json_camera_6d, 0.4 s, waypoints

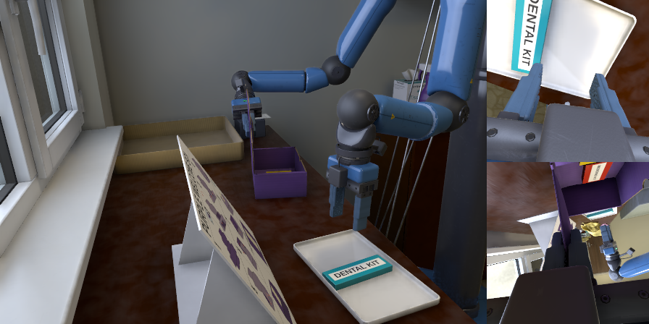R 23 -97 1291, 12 81 -57, 99 -11 6, 8. L 214 112 839, 0 94 33, -48 -29 83, 59. Base. Camera 503, -5 -94 -34
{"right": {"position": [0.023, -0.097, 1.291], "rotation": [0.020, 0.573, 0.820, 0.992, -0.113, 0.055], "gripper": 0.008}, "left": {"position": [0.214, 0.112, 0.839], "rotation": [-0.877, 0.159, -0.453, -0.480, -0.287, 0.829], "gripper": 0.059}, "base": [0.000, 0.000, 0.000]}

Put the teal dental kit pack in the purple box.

{"right": {"position": [0.023, -0.097, 1.291], "rotation": [0.022, 0.573, 0.819, 0.992, -0.115, 0.054], "gripper": 0.000}, "left": {"position": [0.237, 0.150, 0.793], "rotation": [-0.922, 0.133, -0.363, -0.387, -0.299, 0.872], "gripper": 0.059}, "base": [0.000, 0.000, 0.000]}
